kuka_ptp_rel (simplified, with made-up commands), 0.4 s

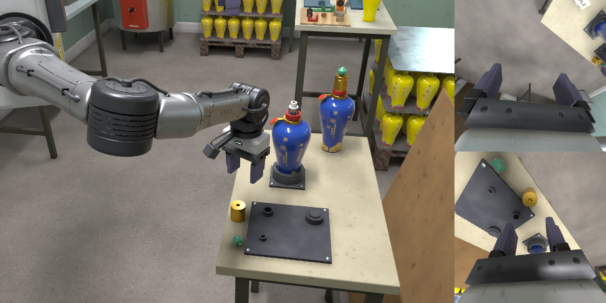R joints 94 62 -110 105 88 -74 3, 492 -362 130, 0 0 -100, -64 77 0, 53. L joints 109 24 -93 85 107 -97 61, 558 89 379, 0 0 -100, 0 -100 0, 94. Torso joints 254. Camera 258 -1183 724, 19 82 -54, 97 -23 0

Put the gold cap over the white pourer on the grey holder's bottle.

R: PTP_REL {A1 -5.98, A2 0.28, A3 -1.97, A4 -1.05, A5 -5.00, A6 6.49, A7 9.50}
L: PTP_REL {A1 -0.08, A2 0.00, A3 -0.04, A4 0.01, A5 -0.08, A6 0.09, A7 0.00}
SET_torso({t1 1.2})
